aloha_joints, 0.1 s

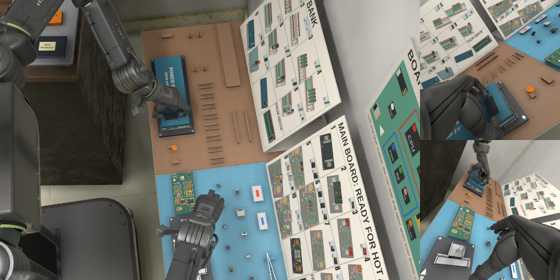R joints 93 49 -113 114 83 -33 1, 463 -94 932, 0 1 -100, 42 91 1, 81, tips 13 -10 103, 18 89 104, 3 90 105, -10 90 102, -24 88 86. L joints 92 65 -124 130 32 -52 93, 423 206 886, -7 -14 -99, -100 0 7, 26, tips 12 -13 91, 14 -66 91, 5 -38 54, -8 -36 48, -18 -34 44. Torso joints 748. Base. Camera 417 -417 2140, 7 39 -92, 99 -16 1
[1.604, 1.133, -2.165, 2.274, 0.555, -0.916, 1.614, 0.33, 0.012, -0.013, 0.091, 0.014, -0.066, 0.091, 0.005, -0.038, 0.054, -0.008, -0.036, 0.048, -0.018, -0.034, 0.044, 1.629, 0.855, -1.974, 1.986, 1.447, -0.574, 0.015, 1.00, 0.013, -0.010, 0.103, 0.018, 0.089, 0.104, 0.003, 0.090, 0.105, -0.010, 0.090, 0.102, -0.024, 0.088, 0.086, 0.748, 0.000, 0.000, 0.000]

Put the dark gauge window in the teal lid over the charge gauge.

[1.608, 1.118, -2.159, 2.299, 0.525, -0.985, 1.627, 0.34, 0.012, -0.013, 0.091, 0.013, -0.069, 0.092, 0.005, -0.038, 0.054, -0.008, -0.035, 0.048, -0.018, -0.034, 0.044, 1.630, 0.857, -1.974, 1.988, 1.446, -0.574, 0.016, 1.00, 0.013, -0.010, 0.103, 0.018, 0.089, 0.104, 0.003, 0.090, 0.105, -0.011, 0.090, 0.102, -0.024, 0.088, 0.086, 0.748, 0.000, 0.000, 0.000]
